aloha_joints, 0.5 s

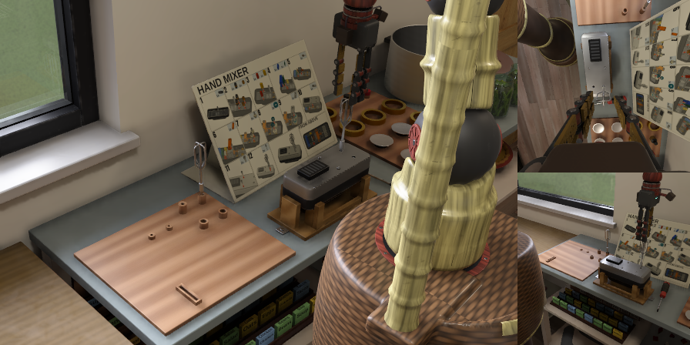R joints 42 19 32 84 0 45 -127, 478 -397 289, 0 0 -100, 100 -9 0, 42. Torso joints 377. Base. Camera -334 888 1038, 53 -64 -55, -75 -66 5
[0.728, 0.328, 0.551, 1.471, 0.004, 0.788, -2.217, 0.32, 0.377, 0.000, 0.000, 0.000]

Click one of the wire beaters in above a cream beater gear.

[0.728, 0.330, 0.550, 1.470, 0.004, 0.791, -2.217, 0.00, 0.377, 0.000, 0.000, 0.000]
